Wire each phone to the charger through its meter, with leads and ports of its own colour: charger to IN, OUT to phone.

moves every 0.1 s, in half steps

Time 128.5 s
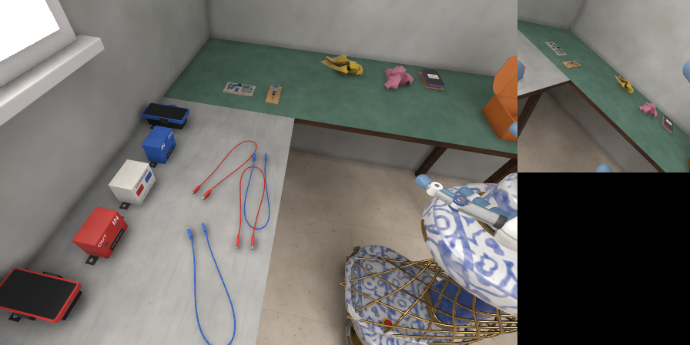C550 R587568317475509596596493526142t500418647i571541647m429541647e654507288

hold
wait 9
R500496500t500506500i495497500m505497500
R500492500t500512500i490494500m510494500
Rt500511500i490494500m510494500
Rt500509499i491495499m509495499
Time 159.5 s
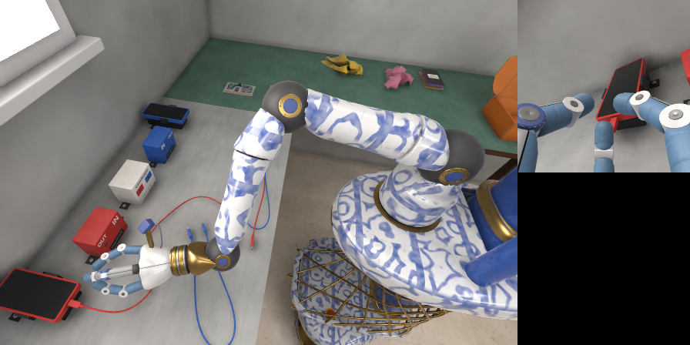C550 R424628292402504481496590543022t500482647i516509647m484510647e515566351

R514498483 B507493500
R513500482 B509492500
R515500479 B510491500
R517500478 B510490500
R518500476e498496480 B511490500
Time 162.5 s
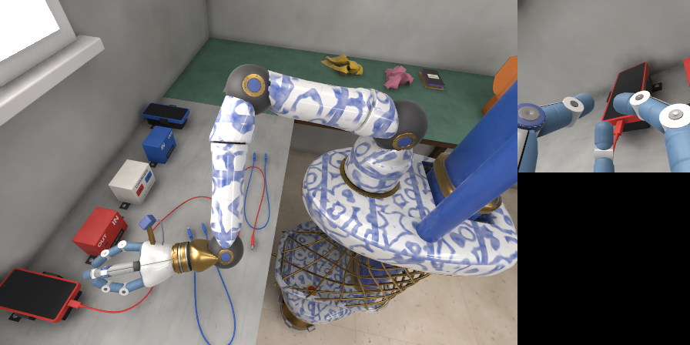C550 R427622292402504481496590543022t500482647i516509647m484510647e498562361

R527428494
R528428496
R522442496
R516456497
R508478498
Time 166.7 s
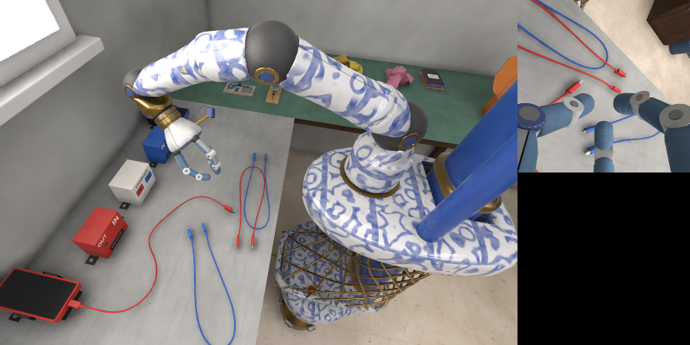C550 R474619356561570462484464408022t500482647i516509647m484510647e506543355

R502530499
R500554500i501501500
R499572498t500499500
R501580498498498501500
R502574499
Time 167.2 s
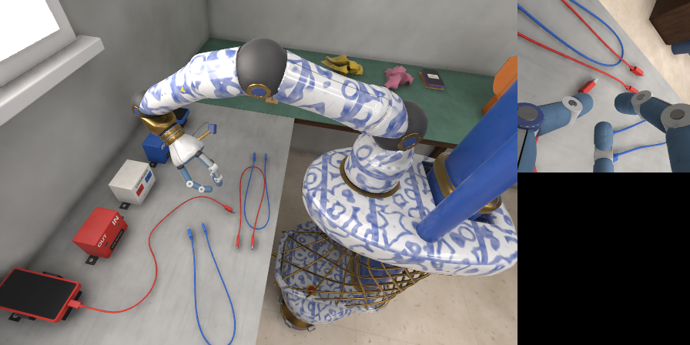C550 R475634356562569462484464408024t500480647i517510647m483510647e502551355

R501552502501500502500
R500532500
R500514500
hold
hold
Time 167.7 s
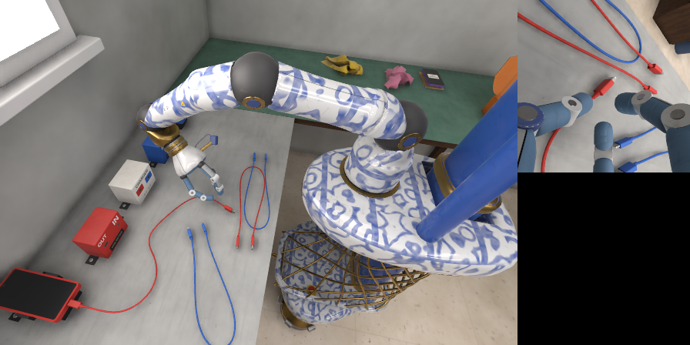C550 R475642356561569462484464408024t500480647i517510647m483510647e500555355

hold
R507502494
R516506489
R523510481
R529514477
R528520475
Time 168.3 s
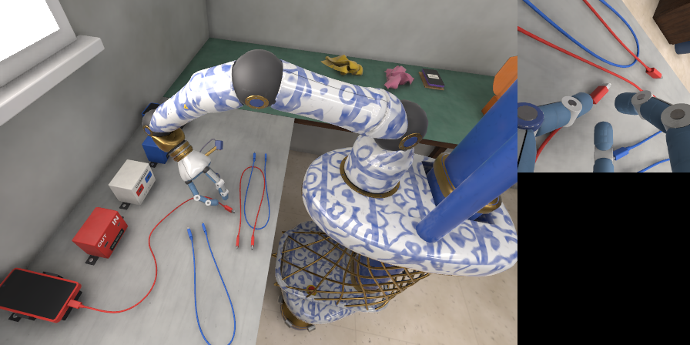C550 R478643353561570462484464408024t500480647i517510647m483510647e501553352

R525524480
R515524487
R505522496
hold
R500504500
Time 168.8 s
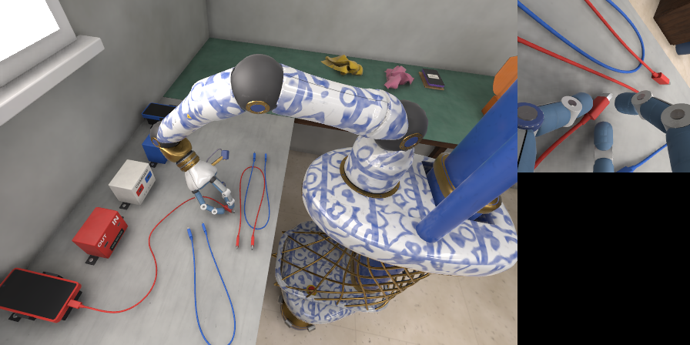C550 R482649350561569462484464408024t500480647i517510647m483510647e501554350

hold
hold
hold
R500504500502502499500
R500508500
R500512500
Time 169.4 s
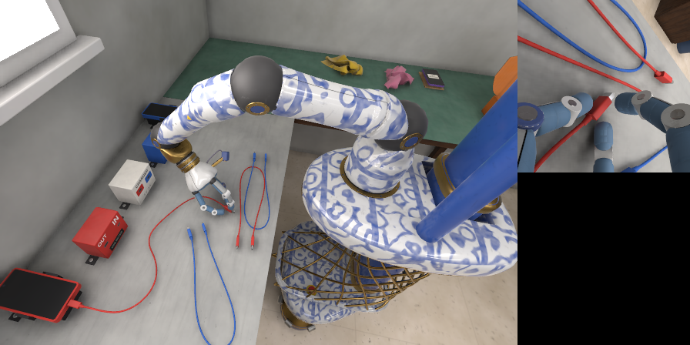C550 R482650349561570462484465408024t500480647i517510647m483510647e501554349

R500512500
R500498500
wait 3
R500500500
hold
Rt500503500i498498500m503499500
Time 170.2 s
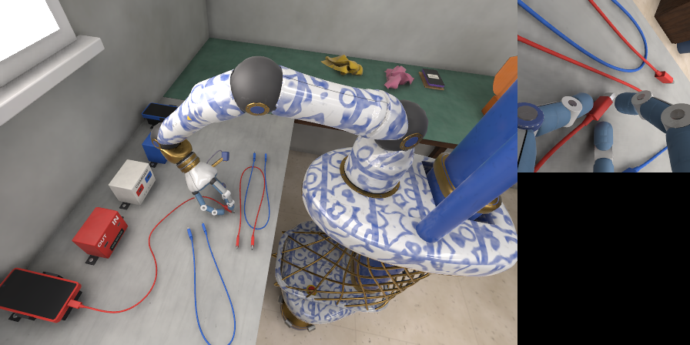C550 R482650349561570462484465408024t500480647i517510647m483509647e501555349

R501502502t500505500i496497500m505498500
R499506502498500499500t500505500i496497500
R499506502494500493500t500505500i495497500m505497500
R499506502493500490500t500505500i495498500m505497500
R500506500492500488500i495498500m505497500
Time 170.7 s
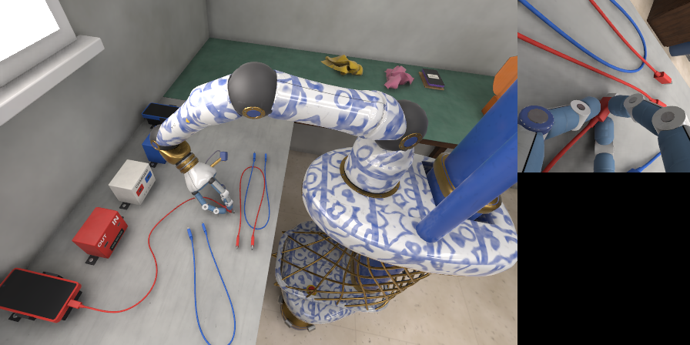C550 R482651350564566460482462409010t500488646i512507647m489507647e500558351

R500508500492500486500t500499500i495497499m500499499
R499506498492500486500t500501499i497498498m504497497
R499504498492500488500t500505498i492495495m509493495
R499504498493500492500t500509496i487493492m513490492
Rt500511495i487493492m514490492
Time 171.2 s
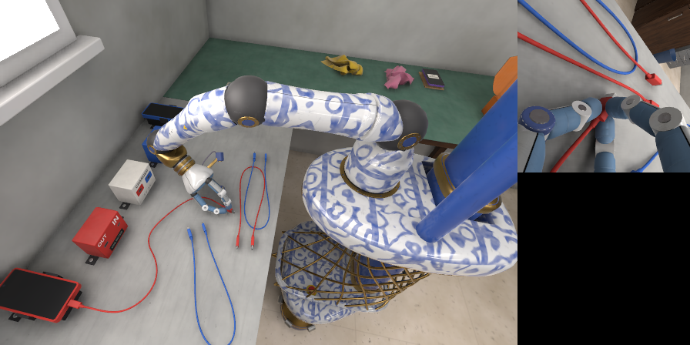C550 R482651350571556457478459412006t500489646i509505646m491507647e497566355

hold
Rm512490492
hold
hold
Ri500500501m508494495
hold
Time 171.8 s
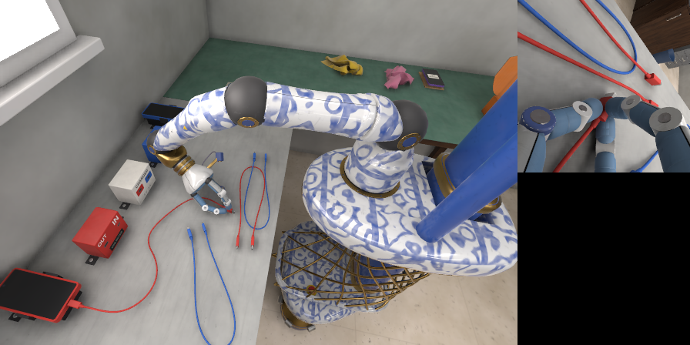C550 R482652350571555456478458412006t500490646i510506647m491508647e497567356

Rt500509495i499500500
Ri497498499m507492495
Rm507491495
Rt500507496m505493496
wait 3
R500484500
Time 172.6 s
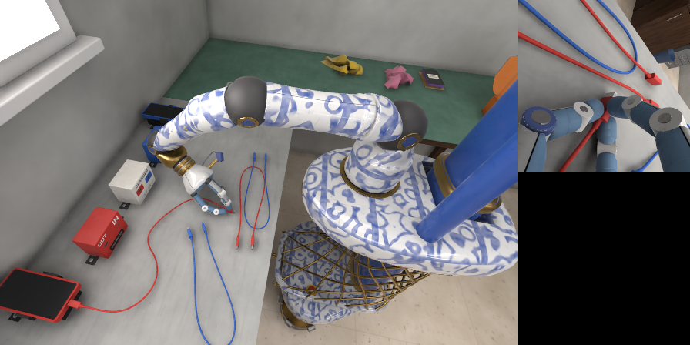C550 R482652350571555456478458412007t500491645i510506647m491509647e497567356

R498464501502504501500
R491438496511520503500i498499499
R483426492520536503500i499499500
R476428490523548501500
R472442489524552497500
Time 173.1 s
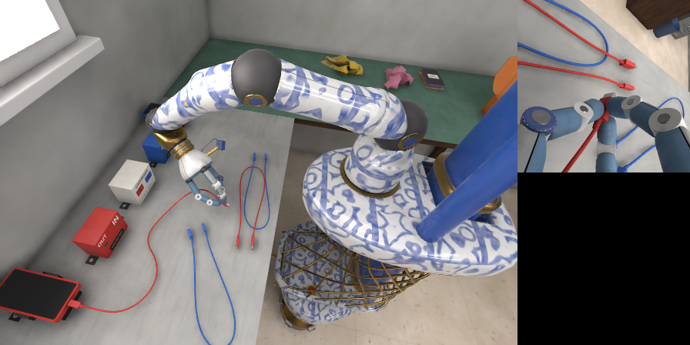C550 R479639349561561450463466413006t500491645i510506647m491509647e502552354

R469456488524552491500
R471466486522552483500
R470474484517554478500
R470480484514554477500
R470484484509554474500
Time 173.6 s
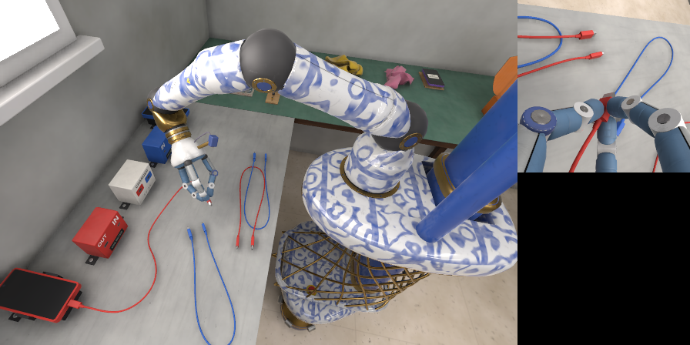C550 R471629345543566438424489436006t500491645i510506648m491509647e505545352

R470488484507552473500
R470492484504552472500
R470492482500554471500
R472494481496554472500
R472496483494552473500
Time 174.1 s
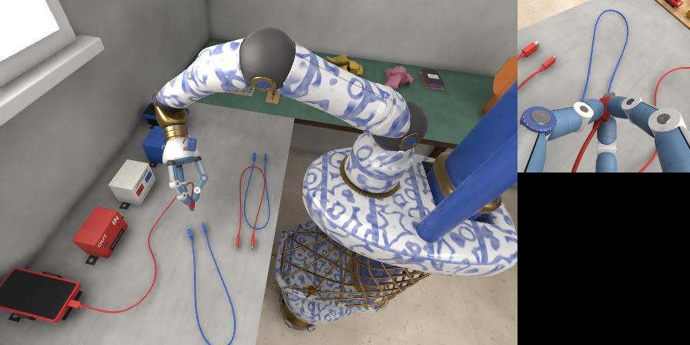C550 R462626339523559422403516483006t500491645i510506648m491509647e505545353

R472498483492552473500
R473500481490552474500
R473502481488554474500
R475504478487554477500
R476504476485554477500
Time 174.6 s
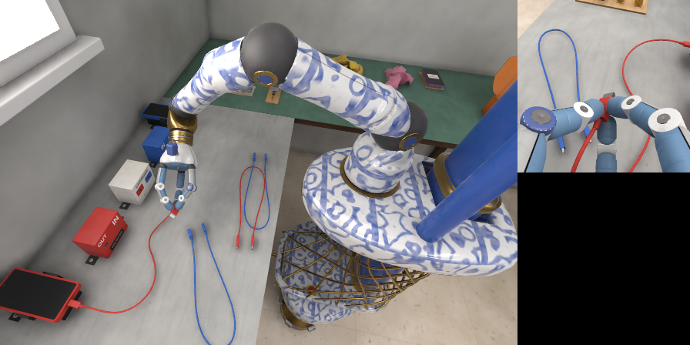C550 R454626334497548412412540525006t500491645i510506648m491509647e506543354

R478506473484554480500
R477510471484554480500
R477512471482554482500
R479514471481554485500
R478516469481556485500e508490479
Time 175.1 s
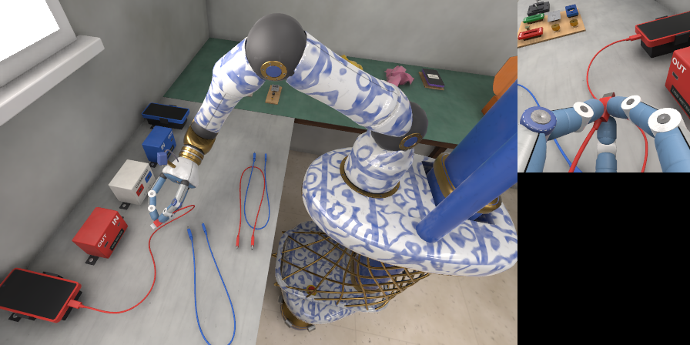C550 R446629327462538415440560553006t500491645i510506648m491509647e508539352

R477516465480556487500e507494473
R479518463480554489500e506500471
R477520465478554490500e502508470
R477522465475554493500e498516465
R473526466474554497500
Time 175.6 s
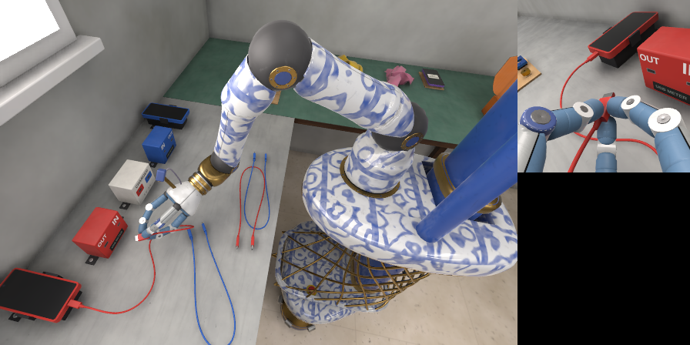C550 R439634318429528436476576560006t500491645i510506648m491509647e508540345

R468530468475554499500
R464536475474548503500
R463538482475540507500e470566498
R468530489481528508500
R478518496487518506500
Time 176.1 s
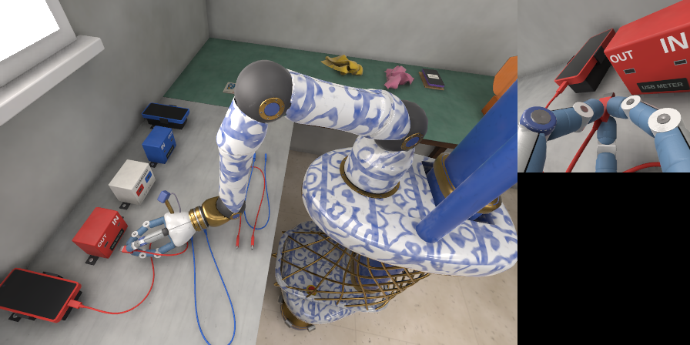C550 R431641314409516461495587548006t500491645i510506648m491509647e503553341

R491508496
R498502499
hold
hold
R494500502500502500500
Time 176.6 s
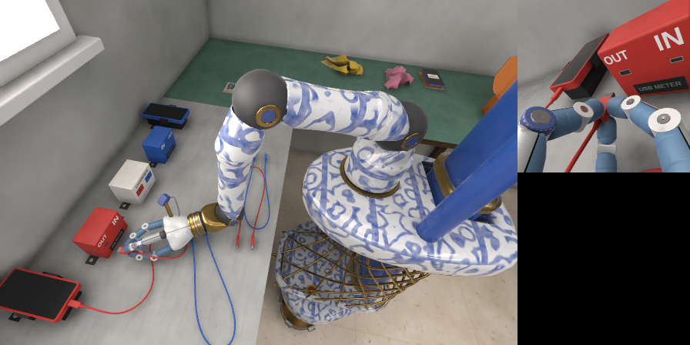C550 R429643313407513465496589545006t500491645i510506648m491509647e502556341

R491498505
R486498508500504500500
R484498511499506498500
R482498511499506498500
R480496510500506500500
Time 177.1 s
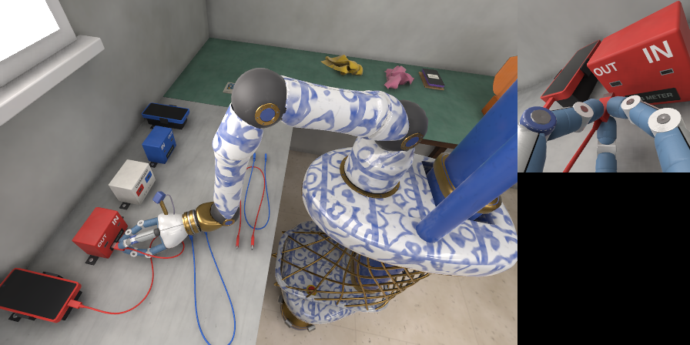C550 R424643316406514469498589545006t500491645i510506648m491509647e502556342

R481498508500504500500
R485500506
R490500503
hold
R500500500
hold
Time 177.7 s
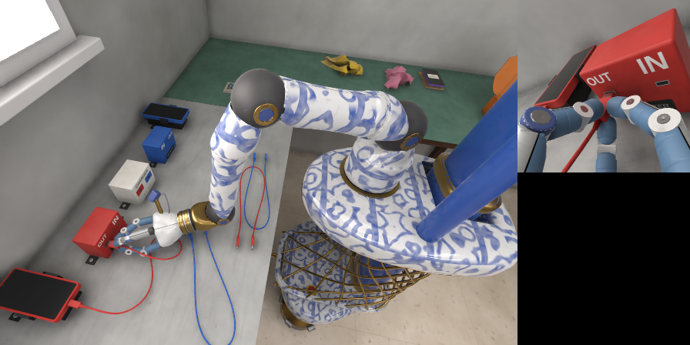C550 R422643317406514470499589545006t500491645i510506648m491509647e502556343

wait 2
R498500499
R496500499
R495502497
R495502497
R495502497
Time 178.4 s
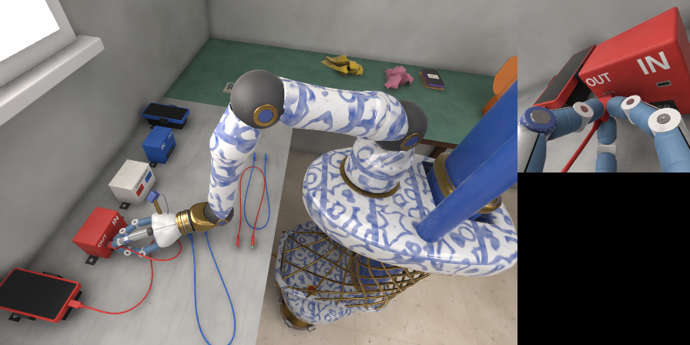C550 R421643316406514470499589545006t500491645i510506648m491509647e501557343

R495502497
R495504497
R493504498
R500498500
hold
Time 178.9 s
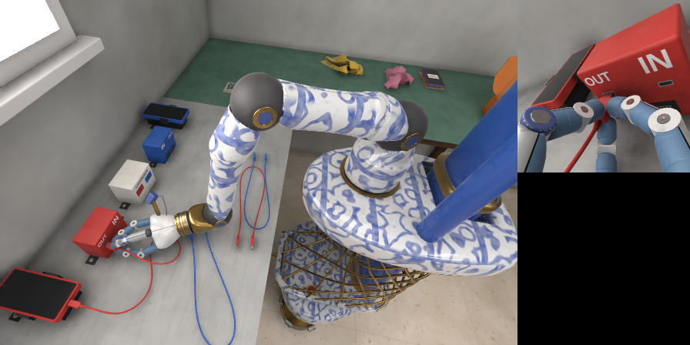C550 R420644316406514470499589545006t500492645i510506648m491509647e501558343

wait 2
Ri499499500
hold
R500500500
R498500501498498499500
R496500501
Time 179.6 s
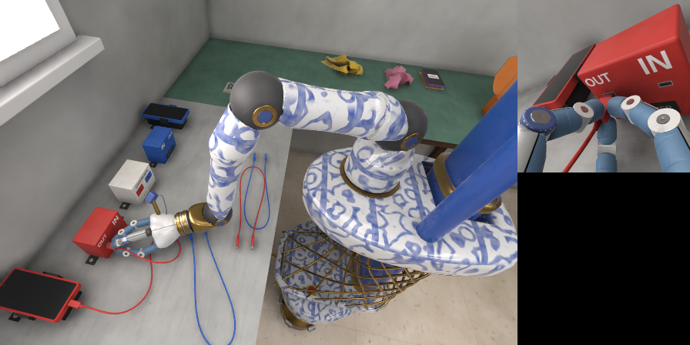C550 R420643316406514470499590544006t500492645i510507648m491509647e501557343

R494500502
R494500500
R494500500
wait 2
Rt500509497i493495495m509491495
Rt500515493i490493493m514487489
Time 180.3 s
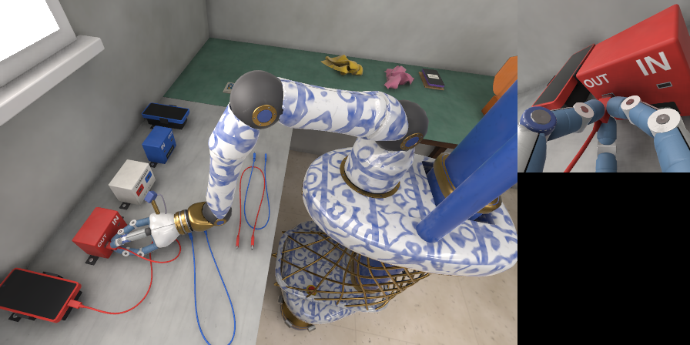C550 R420644316406514469499590544006t500492645i510506648m490509647e501558343

Ri491493494
Ri492494495
Rm514486490
hold
Ri493494496
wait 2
R495500497500506500500
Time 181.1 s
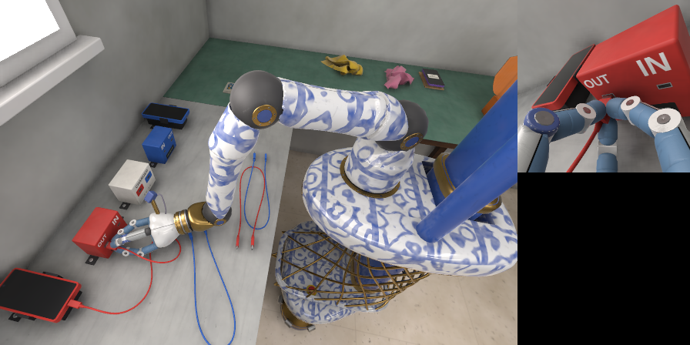C550 R420643316406514469499590544005t500494645i509506647m491510647e501558343

R494500495500510500500
R493500496500514500500
R491500496500514500500
R487500498500512500500
R487500498500508500500
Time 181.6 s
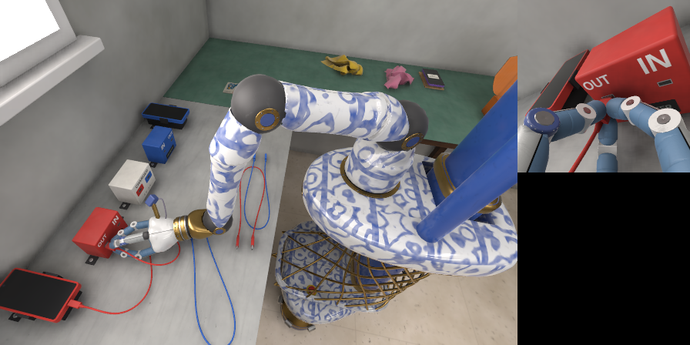C550 R419643316403514479503590544005t500494645i509506647m491510647e502558341

R485500500500506500500
R486500502
hold
hold
R488500501
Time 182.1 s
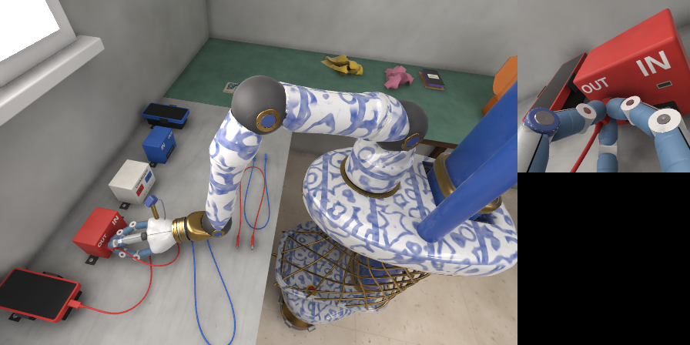C550 R418643316403514481505590544005t500494645i509506647m491510647e502558340

R486500502
R484498503
R482498503
hold
hold
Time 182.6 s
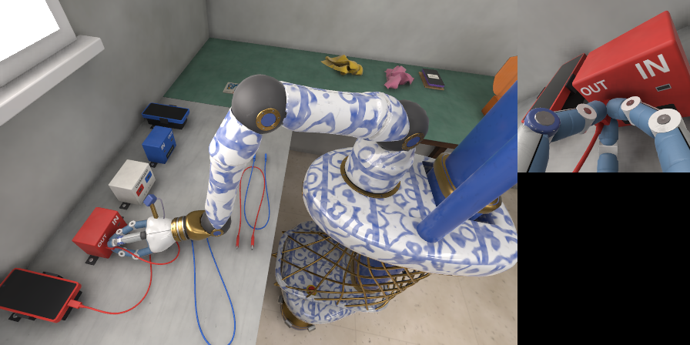C550 R418643316403514481505590544004t500494644i508507647m491511646e502558341

hold
R496502499t500506497i496497498m507492496
R504502499t500499500i500499500m501500500
R504504499i501500500m499500500
R504506499t500499500i501501500m499501500
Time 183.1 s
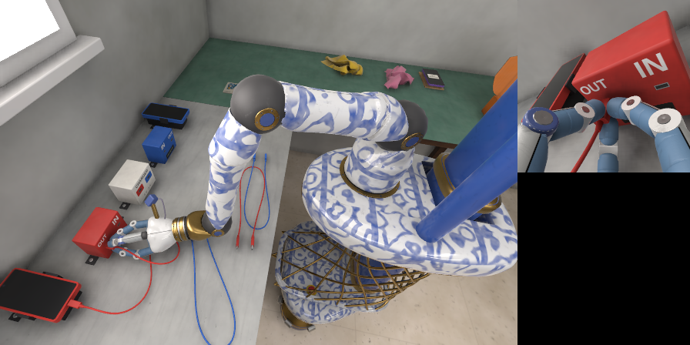C550 R418643316403514482505590544007t500492645i509507647m491511647e502558341

R504506499t500499499i502502499m498501499
Rt500498499i502502499m497501499
R503502503t500493500i506503500m495501500
R507500510t500491500i505502500m496499500
R510496520t500491501i504501500m497498500
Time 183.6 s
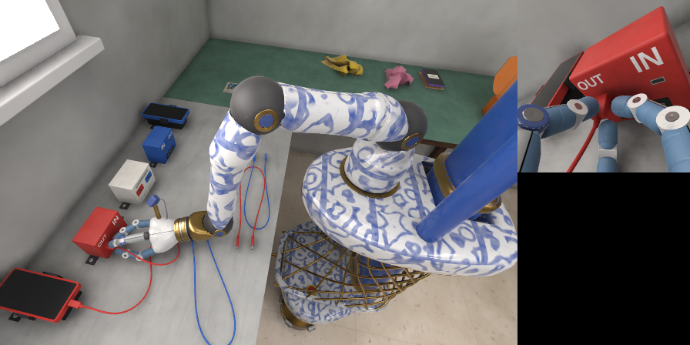C550 R419644317403514481505590544016t500487645i513509647m487512646e502558341

R514490525t500496501m498497500e504484505
R521476529t500500501
R527460529
R531446526
R531440520
